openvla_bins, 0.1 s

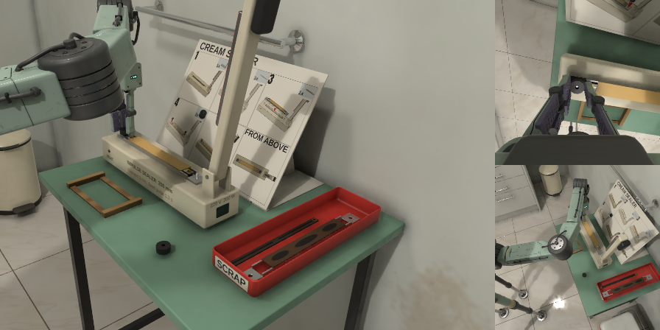R -288 -96 1016, -5 90 44, 82 29 -50, 23. Base. Camera 477, 5 -90 -44

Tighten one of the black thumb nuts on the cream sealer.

128 128 128 126 166 147 28 128 128 128
